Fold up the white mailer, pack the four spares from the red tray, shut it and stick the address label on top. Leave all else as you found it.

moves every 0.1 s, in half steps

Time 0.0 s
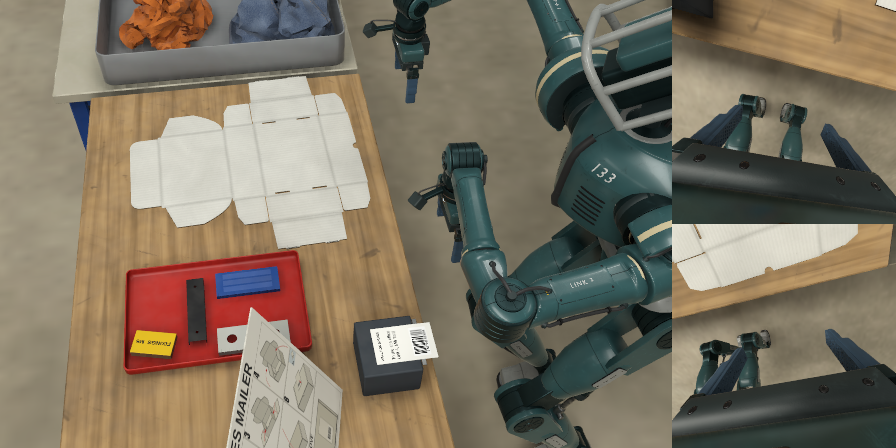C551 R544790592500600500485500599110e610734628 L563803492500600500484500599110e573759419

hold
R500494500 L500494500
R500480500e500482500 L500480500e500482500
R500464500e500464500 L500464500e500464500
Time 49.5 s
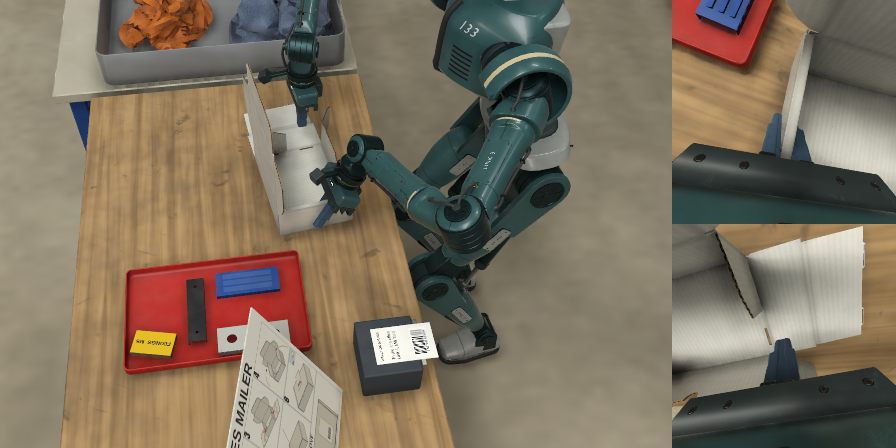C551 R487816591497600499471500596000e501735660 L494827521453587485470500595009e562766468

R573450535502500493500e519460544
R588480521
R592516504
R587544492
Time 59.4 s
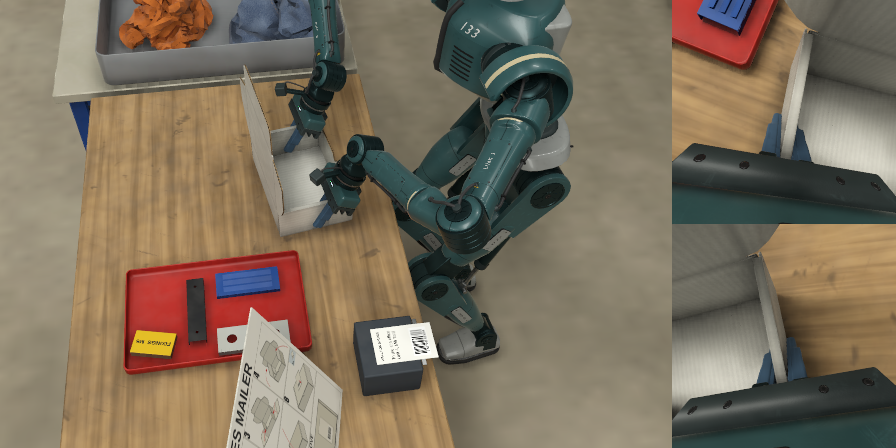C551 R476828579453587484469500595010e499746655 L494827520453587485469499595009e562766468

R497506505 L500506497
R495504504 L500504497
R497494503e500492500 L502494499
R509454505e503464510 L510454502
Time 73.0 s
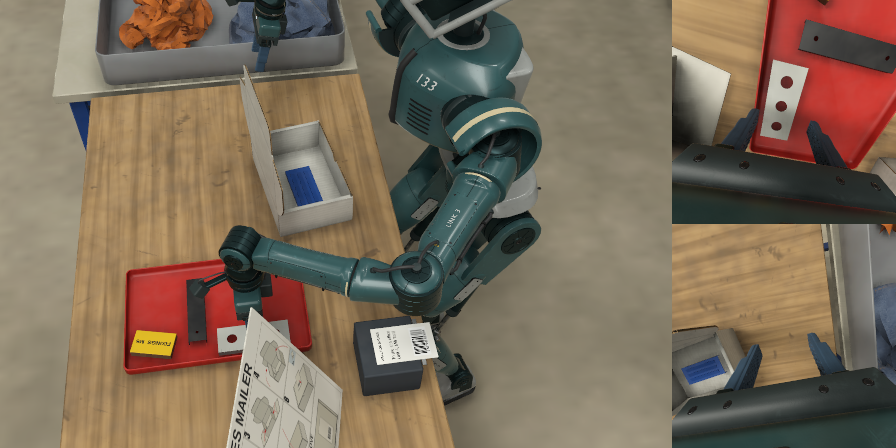C551 R459790613475597495482500598065e514747678 L466814450499600500484500599068e539758431

L497570500e492518506
L499566498e497520505
L499534498500502500500e500512503
L500520500
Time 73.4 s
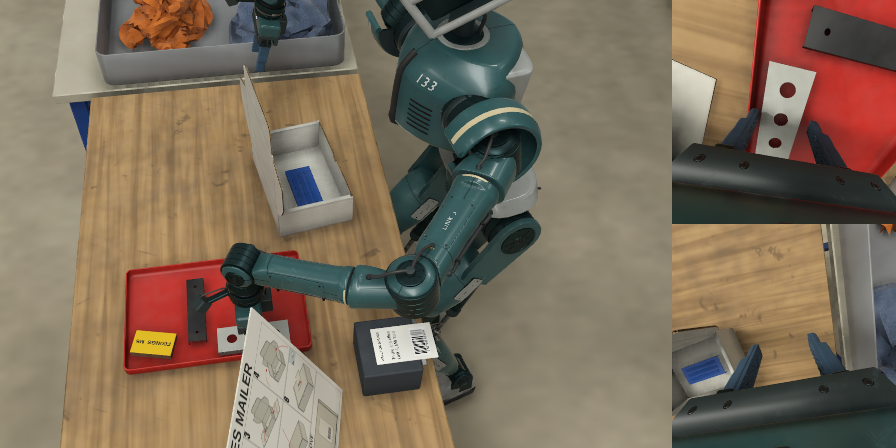C551 R459790613475597495482500598065e514747678 L465826449500600500485500599068e538761432

L500518500
L500514500
hold
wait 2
L500498497500500500475
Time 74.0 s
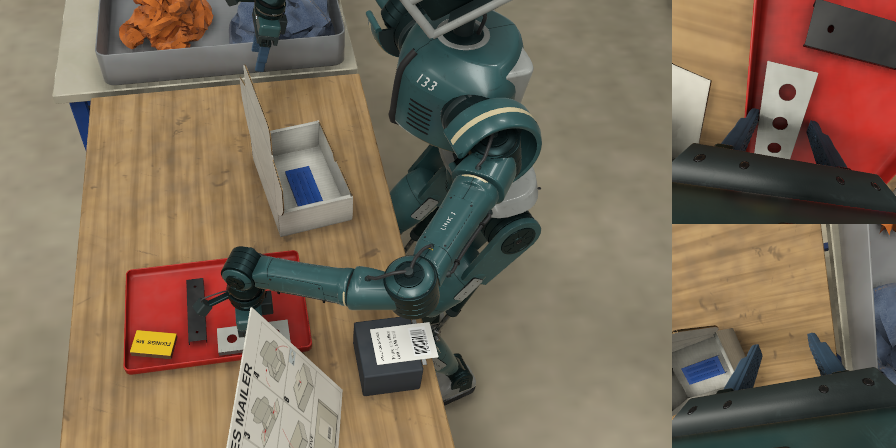C551 R459790613475597495482500598065e514747678 L465828449500600500485500599068e538762432

L501498494
L501500494
L500492497
L503448500500498500500
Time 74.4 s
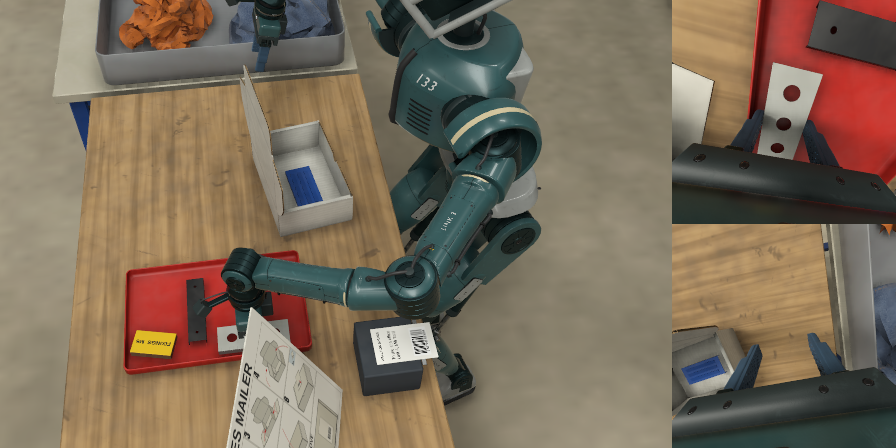C551 R459790613475597495482500598065e514747678 L466828449500600500485500599055e538762432

L507400505500494500500
L532392526500482500500
L561418548500468500500
L583450566500456500500
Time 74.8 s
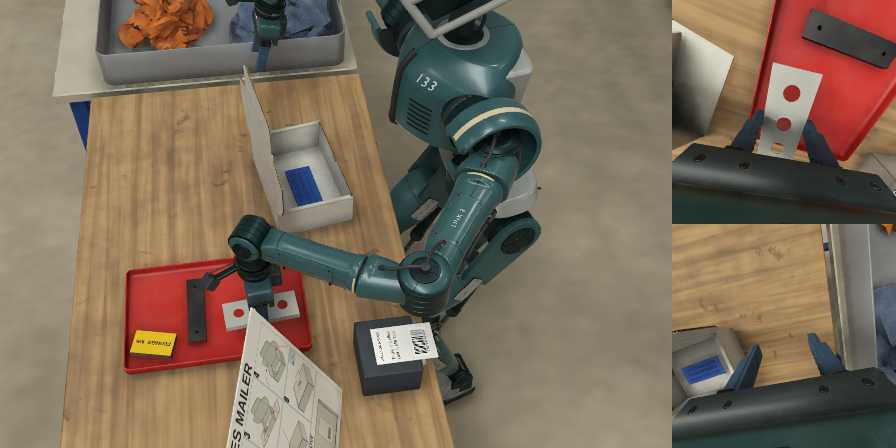C551 R459790613475597495482500598065e514747678 L472808454499600500472500596055e543755428

L597472576500448500500
L602482579502446499500
L602486582502446499500e537494485
L597488586502444499500e518490493
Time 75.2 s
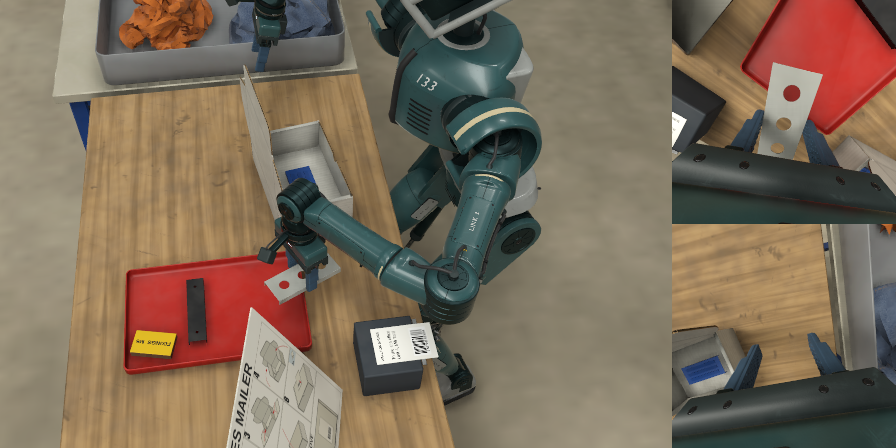C551 R459790613475597495482500598065e514747678 L492804470499600499439500579055e552754424

L589488592502442499500
L567490603502442499500
L541490615502442499500
L507496621502444499500
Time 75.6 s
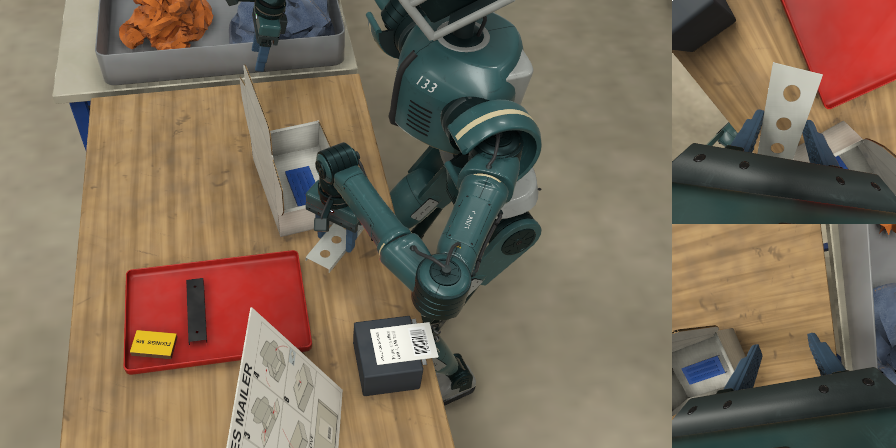C551 R459790613475597495482500598065e514748678 L507801490500600499412500548055e545753427

L483498626503446500500
L466500625503450500500
L457500624501452502500
L453500625500452500500
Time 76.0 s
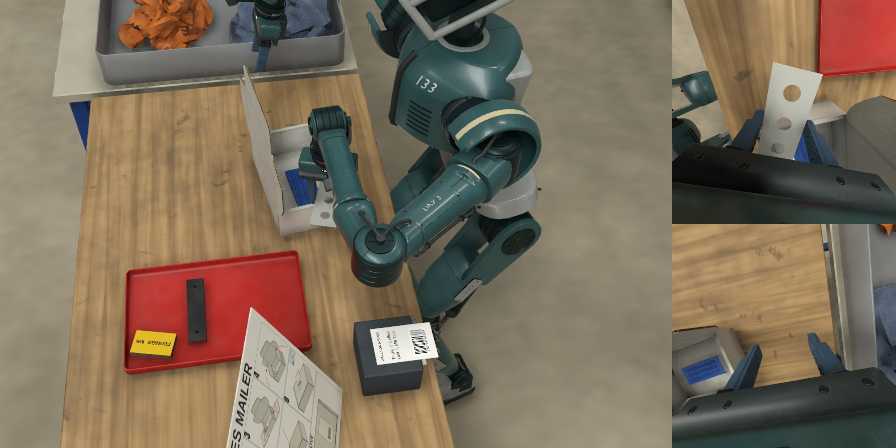C551 R459790613475597495482500598065e514748678 L501801516500600499401500512055e521753445

L453500622501454502500
L453504622501454502500
L457512617501456502500
L466542593501464502500
